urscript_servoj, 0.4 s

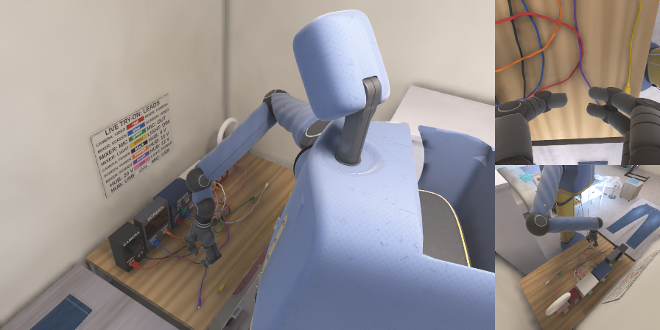R joints 53 63 -91 124 -62 -32 -15, 473 -309 70, 6 9 -99, -91 41 -2, 31, tips 0 -28 159, 15 26 160, -15 26 160. Torso joints 914. Base. Camera 96 514 1234, 19 -76 -61, -96 -28 4
servoj([0.9202, 1.1011, -1.5831, 2.1571, -1.0757, -0.5575, -0.2653])
rq_move(202)
set_thumb([0.000, -0.028, 0.159])
set_index([0.015, 0.026, 0.160])
set_middle([-0.015, 0.026, 0.160])
set_torso([0.914])
set_base([0.000, 0.000, 0.0000])

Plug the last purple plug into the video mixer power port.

servoj([0.9608, 0.9754, -1.6409, 2.1880, -1.1909, -0.5999, -0.3704])
rq_move(203)
set_index([0.015, 0.027, 0.160])
set_middle([-0.015, 0.027, 0.160])
set_base([0.000, 0.000, 0.0003])
